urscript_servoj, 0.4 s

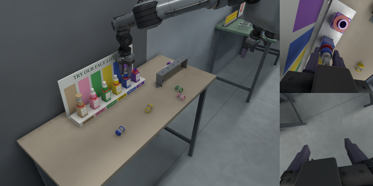R joints -29 10 -7 129 -5 -89 1, 299 -238 933, 19 -6 -98, 25 -96 11, 94. L joints 32 76 -55 81 -66 -8 41, 373 576 937, 0 0 -100, -75 -67 0, 37. Torso joints 578. Base. Camera -647 919 1611, 73 -31 -60, -39 -92 0
servoj([-0.5013, 0.1787, -0.1176, 2.2505, -0.0933, -1.5524, 0.0240]) # right
rq_move(0) # right
servoj([0.5636, 1.3249, -0.9602, 1.4104, -1.1594, -0.1443, 0.7120]) # left
rq_move(156) # left
set_torso([0.578])
set_base([0.000, 0.000, 0.0000])

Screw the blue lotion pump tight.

servoj([0.4854, 1.3080, -0.8516, 1.4017, -1.1848, -0.1729, 1.6071]) # left
